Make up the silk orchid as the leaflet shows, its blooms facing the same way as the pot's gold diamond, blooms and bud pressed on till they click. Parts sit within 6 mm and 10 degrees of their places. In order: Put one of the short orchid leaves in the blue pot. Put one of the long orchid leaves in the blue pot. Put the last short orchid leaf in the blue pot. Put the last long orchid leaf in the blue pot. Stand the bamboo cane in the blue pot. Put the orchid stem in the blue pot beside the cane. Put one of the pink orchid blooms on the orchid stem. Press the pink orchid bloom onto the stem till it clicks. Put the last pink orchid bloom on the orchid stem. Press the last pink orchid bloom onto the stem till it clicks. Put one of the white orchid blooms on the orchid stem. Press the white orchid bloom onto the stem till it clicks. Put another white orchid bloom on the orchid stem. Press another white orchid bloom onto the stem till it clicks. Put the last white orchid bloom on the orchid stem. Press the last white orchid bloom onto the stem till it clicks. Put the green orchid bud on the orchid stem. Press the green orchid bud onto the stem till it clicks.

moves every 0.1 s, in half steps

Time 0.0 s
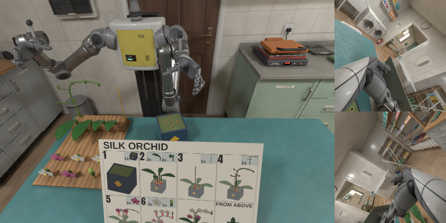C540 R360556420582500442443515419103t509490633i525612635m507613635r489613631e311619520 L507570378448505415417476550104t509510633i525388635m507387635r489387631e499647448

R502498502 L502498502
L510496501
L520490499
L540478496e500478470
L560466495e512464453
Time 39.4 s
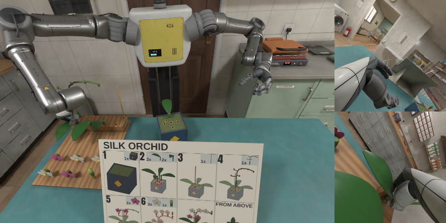C540 R381633400503590544400499508000t517539634i517561635m507547573r489544565e359530419 L584599407413526459457500590061t512488634i525410635m506411635r489456571e634572536

Rt502522492m500500497r500501497
Rt502522492m500500497r500501497
Rt502522492m500500497r500501497
Rt502522492m500501497
R501486502t502522492r500501498
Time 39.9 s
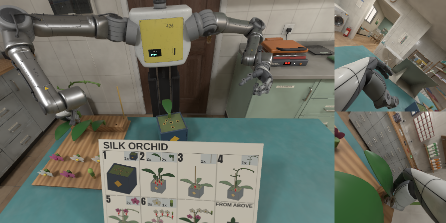C540 R381633400503590544400499508000t517539634i517562635m507548569r489546561e359530419 L584599407413526459457500590061t512488634i525410635m506411635r489456571e634572536

R501472502t502521492r500501499
R499458503t502521492m500501499
R499448503t502521492
R502446499500494500500t502521492
R505450494500488500500t502521492
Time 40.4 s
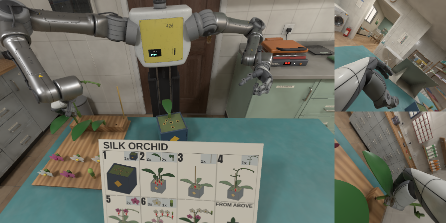C540 R381621400502590544400500505000t517539634i517562635m507549568r489546560e357525424 L584599407413526459457500590061t512488634i525410635m506411635r489456571e634572536

R513444481500476500500t502521492
R526438469500468500500t502521492
R542436461500464500500t502521492e531464478
R559440460500462500500t502521492
R571446461498462501500t502521492
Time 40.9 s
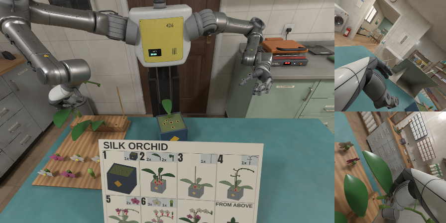C540 R391606391489590542403500475000t517539634i517562635m507549568r489546560e362516421 L584599407413526459457500590061t512488634i525410635m506411635r489456571e634572536

R579454465498464501500t502521492
R587460470500464500500t502521492
R594466472500464500500t502521492
R599474475500464500500t502521492e576474449
R601480481500466500500t502521492e590460453
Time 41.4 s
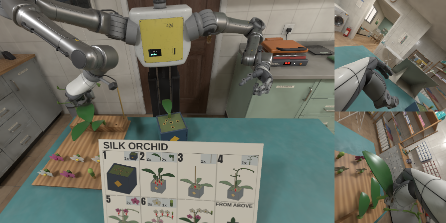C540 R415597382475590536416499445000t517539634i517562635m507549568r489546560e377510409 L584599407413526459457500590061t512488634i525410635m506411635r489456571e634572536

R604484484497466499500t502521492e592464458
R605486488497466499500t502521492e588478460
R606492490499468498500t502521492e584490461
R604496492499468498500t502521492e587494464
R605500494499468498500t502521492e587498468
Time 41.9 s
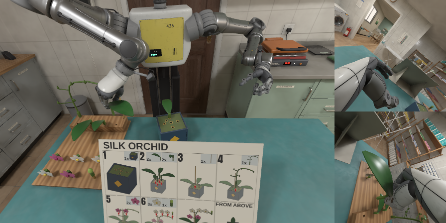C540 R443595378466590526437499423000t517539634i517562635m507549568r489546560e401504399 L584600407413526459457500590061t512488634i525410635m506411635r489456571e634573536

R606502498499466498500t502521492e588500472
R606506502499466498500t502521492e589504476
R604508505497466499500t502521492e588508479
R602512505499466496500t502521492e588508485
R601514508499466496500t502521492e585508490
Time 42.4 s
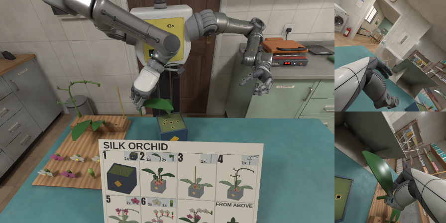C540 R471597378460590515463499407000t517539634i517562635m507549568r489546560e425505393 L584600407413526459457500590061t512488634i525410635m506411635r489456571e634573537

R600514510499466498500t502521492
R597516515499464498500t502521492
R593518517497462497500t502521492
R584520522497462497500t502521492
R574522523499462498500t502521492
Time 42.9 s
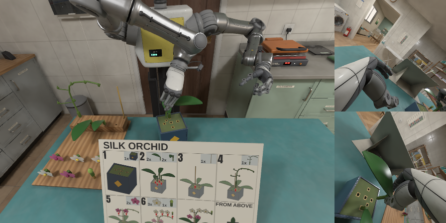C540 R496602382457590500496498400000t517539634i517562635m507549568r489546560e446508392 L584600407413526459457500590061t512488634i525410635m506411635r489456571e634573537

R562522522499462498500t502521492
R544520520499466496500t502521492
R524518516499470496500t502521492
R509514510499480498500t502521492
R502508506499488498500t502521492
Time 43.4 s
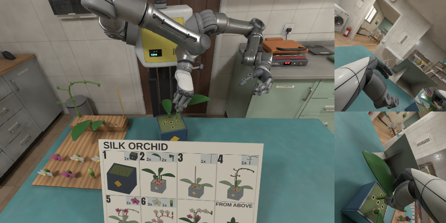C540 R505607385459591489521497402000t517539634i517562635m507549568r489546560e453510393 L584599407413526459457500590061t512488634i525410635m506411635r489456571e634573537

R497504505t502521492
Rt502521492
Rt502521492
R498498501t502521492
Rt502521492
Rt502521492
R496498501t502521492
Rt502521492
Rt502521492
Rt502521492
Rt501521492
Rt501521492
Rt501521492
R498500501499500498500t501521492
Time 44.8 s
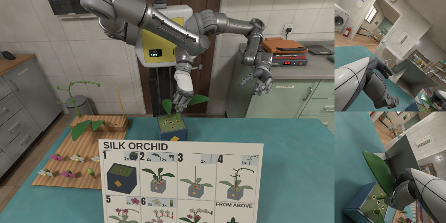C540 R505608385460591488522497403000t517539634i517562635m507549568r489546560e453510393 L584600407413526459457500590061t512488634i525410635m506411635r489456571e634573537

R500504500499500496500t501521492
R500506500t501521492
R501508502499502498500t501521492
R499508503t501521492
R499510503499500498500t501521492
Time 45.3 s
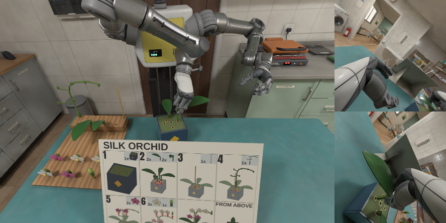C540 R505610384462592488521496402000t517539634i517562635m507549568r489546560e453512392 L584600407413526459457500590061t512488634i525410635m506411635r489456571e634573537

R499510503t501521492
R497510503t501521492
R496510501t501521492
R498510501t501521492
R499510503t501521492
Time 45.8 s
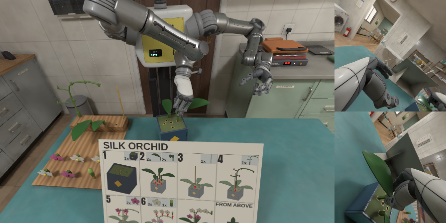C540 R505613384462592488522496402000t517539634i517562635m507549568r489546560e454514391 L584599407413526459457500590061t512488634i525410635m506411635r489456571e634573537

R499510503t501521492
R497508503t501521492
R496508501t501521492
R496510501t501521492
R498510501t501521492
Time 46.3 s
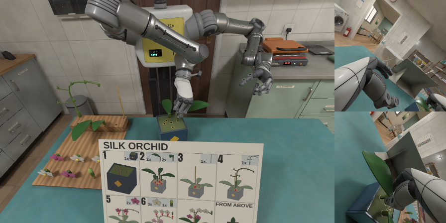C540 R505616384462592488522496402000t517539634i517562635m507549568r489546560e455516391 L584599407413526459457500590061t512488634i525410635m506411635r489456571e634573537

R499510503t501521492
R499510503t501521492
R497510503t501521492
R497510503t501521492
R497510503t501521492
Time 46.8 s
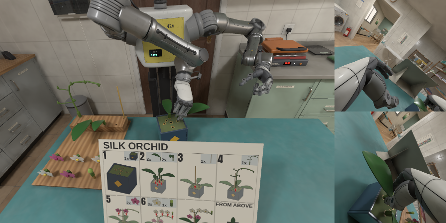C540 R505619384462592488522496402000t517539634i517562635m507549568r489546560e456518390 L584600407413526459457500590061t512488634i525410635m506411635r489456571e634573537

R499508503t501521492
R499506503t501521492
R498504501t501521492
Rt501521492
Rt501521492
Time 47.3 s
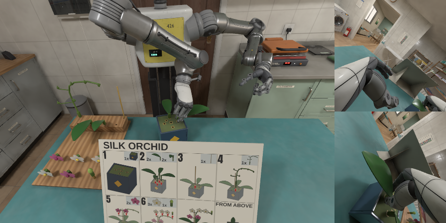C540 R505621384462592488522496402000t517539634i517562635m507549568r489546560e456519390 L584600407413526459457500590061t512488634i525410635m506411635r489456571e634573537

Rt501521492
Rt501521492
Rt500511496i502489496
Rt500501500i500499500
Rt500499500i500501500
hold
R497500503t500499500i500501500
hold
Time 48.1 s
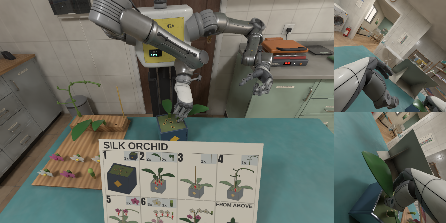C540 R505621384462592488522496402003t516537634i517564636m507549568r489546560e456519390 L584600407413526459457500590061t512488634i525410635m506411635r489456571e634573537

Rt499495500i499505500m500500501
Rt499495499i499506499m500500502r500498505
Rt499496500i499504500m500498507r500497507
Rm499498509r500498508
Rm499500505r500499506
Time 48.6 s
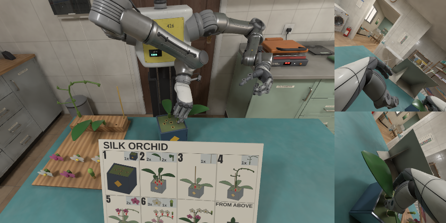C540 R505621384462592488522496402010t515532634i516570636m507547575r489544568e456520390 L584599407413526459457500590061t512488634i525410635m506411635r489456571e634573537

Rm499501504r500500504
R496492501m500500502
R494482500m500500502r500500501
R486472496500506500500m500500502
R478466490499514498500m500500502
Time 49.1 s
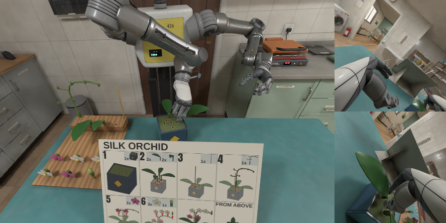C540 R504617384462592489519496402010t515532634i516569636m507547578r489543571e455517390 L584599407413526459457500590061t512488634i525410635m506411635r489456571e634573537

R470462484499524498500m500500502
R464464480499534496500
R462470480499538496500m500500501
R461476483497538497500
R462480485497538499500
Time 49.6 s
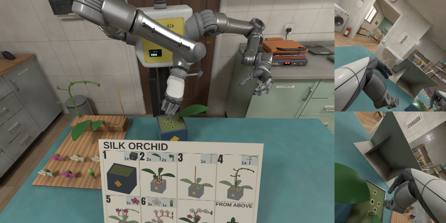C540 R495609379464593499488494401010t515532634i516569636m507547580r489543571e447514390 L584600407413526459457500590061t512488634i525410635m506411635r489456571e634573537

R463486491497540499500
R465490494499540496500
R463494497499538496500
R462496499497538499500
R461500504497538499500
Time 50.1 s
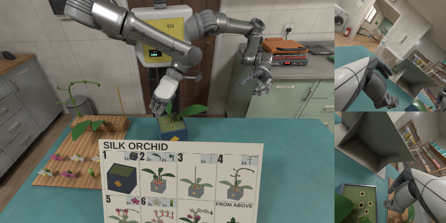C540 R486608378468594510454493411010t515532634i516569636m507547580r489543571e442515389 L584599407413526459457500590061t512488634i525410635m506411635r489456571e634573537

R461502508497538497500
R459504511499538496500e480506496
R456506514499540496500e488490502
R455508516499540496500e486490502
R452510519497538499500
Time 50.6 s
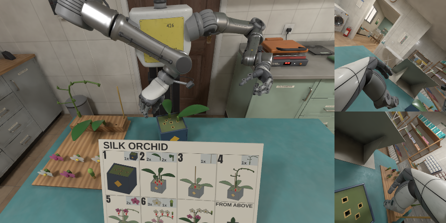C540 R475610381476596518426494433010t515532634i516569636m507547580r489543571e436515388 L584600407413526459457500590061t512488634i525410635m506411635r489456571e634573537

R448514523499538498500
R443516524499538496500
R439516526499538496500
R434518529499538496500
R430520531499538496500
